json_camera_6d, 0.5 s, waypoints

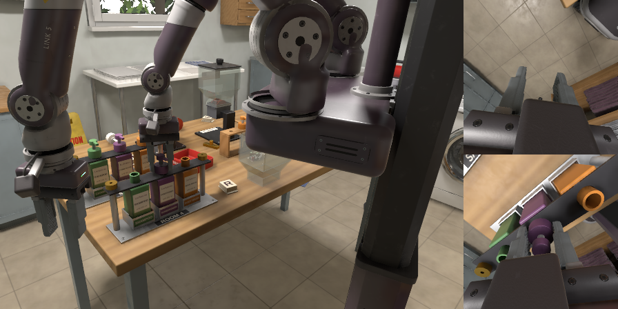R -184 27 857, -3 92 40, 97 -7 24, 35. L -291 127 574, -4 91 41, 100 6 -4, 41. Base. Camera 521, 3 -92 -40
{"right": {"position": [-0.184, 0.027, 0.857], "rotation": [-0.247, -0.392, 0.886, 0.969, -0.069, 0.239], "gripper": 0.035}, "left": {"position": [-0.291, 0.127, 0.574], "rotation": [0.059, -0.402, 0.914, 0.997, 0.062, -0.037], "gripper": 0.041}, "base": [0.000, 0.000, 0.000]}

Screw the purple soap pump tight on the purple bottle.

{"right": {"position": [-0.183, 0.027, 0.858], "rotation": [-0.239, -0.393, 0.888, 0.970, -0.068, 0.231], "gripper": 0.050}, "left": {"position": [-0.290, 0.127, 0.574], "rotation": [0.059, -0.402, 0.914, 0.997, 0.062, -0.037], "gripper": 0.041}, "base": [0.000, 0.000, 0.000]}
